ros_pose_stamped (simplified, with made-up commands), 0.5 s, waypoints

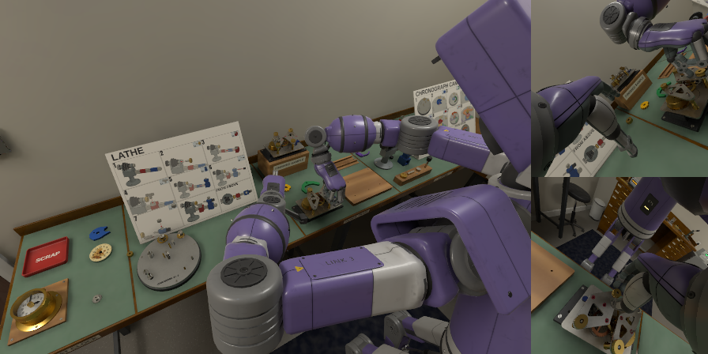R 435 65 77, -1 0 -100, -100 -8 1, 22, tips 15 29 124, 24 65 125, 6 65 126, -10 40 66. L 493 248 120, 41 -20 -89, -75 48 -45, 96, tips 15 12 123, 24 -105 124, 6 -106 125, -10 -40 66. Base. Camera 0 539 713, 66 -34 -67, -45 -89 0
right_pose: {position: {x: 0.4354, y: 0.0651, z: 0.0765}, orientation: {x: 0.733, y: -0.680, z: -0.007, w: 0.003}}
right_gripper: {position: 0.0215}
right_thumb: {thumb_x: 0.0152, thumb_y: 0.0286, thumb_z: 0.1242}
right_index: {index_x: 0.0236, index_y: 0.0649, index_z: 0.1248}
right_middle: {middle_x: 0.0064, middle_y: 0.0653, middle_z: 0.1256}
right_ring: {ring_x: -0.0104, ring_y: 0.0400, ring_z: 0.0660}
left_pose: {position: {x: 0.4932, y: 0.2479, z: 0.1195}, orientation: {x: -0.471, y: 0.851, z: -0.190, w: 0.136}}
left_gripper: {position: 0.0960}
left_thumb: {thumb_x: 0.0151, thumb_y: 0.0123, thumb_z: 0.1230}
left_index: {index_x: 0.0239, index_y: -0.1054, index_z: 0.1243}
left_middle: {middle_x: 0.0061, middle_y: -0.1062, middle_z: 0.1253}
left_ring: {ring_x: -0.0098, ring_y: -0.0399, ring_z: 0.0659}
base: {forward: 0.0000, left: 0.0000, turn_left: 0.000}

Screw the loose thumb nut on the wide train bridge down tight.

right_pose: {position: {x: 0.4366, y: 0.0635, z: 0.0761}, orientation: {x: 0.741, y: -0.671, z: 0.000, w: 0.002}}
right_gripper: {position: 0.0197}
right_thumb: {thumb_x: 0.0152, thumb_y: 0.0306, thumb_z: 0.1242}
right_index: {index_x: 0.0236, index_y: 0.0647, index_z: 0.1249}
right_middle: {middle_x: 0.0064, middle_y: 0.0623, middle_z: 0.1246}
right_ring: {ring_x: -0.0104, ring_y: 0.0400, ring_z: 0.0661}
left_pose: {position: {x: 0.4931, y: 0.2471, z: 0.1197}, orientation: {x: -0.471, y: 0.851, z: -0.190, w: 0.136}}
left_thumb: {thumb_x: 0.0150, thumb_y: 0.0120, thumb_z: 0.1231}
left_index: {index_x: 0.0235, index_y: -0.1056, index_z: 0.1243}
left_middle: {middle_x: 0.0055, middle_y: -0.1062, middle_z: 0.1253}
left_ring: {ring_x: -0.0098, ring_y: -0.0399, ring_z: 0.0658}
